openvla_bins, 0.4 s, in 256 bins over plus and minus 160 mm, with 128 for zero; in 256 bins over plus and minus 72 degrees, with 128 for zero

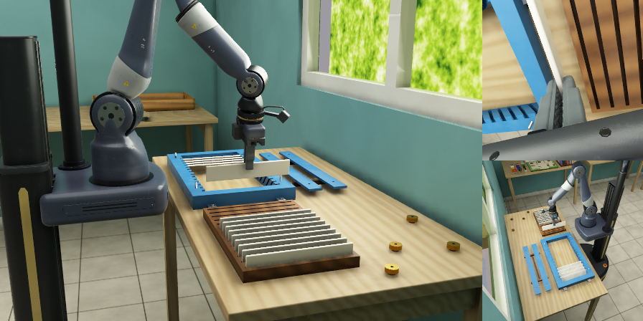R 20 9 1350, -3 91 41, 26 40 -88, 5. Base. Camera 448, 0 -97 -24

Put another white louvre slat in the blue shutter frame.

108 111 204 147 127 132 0 128 128 128
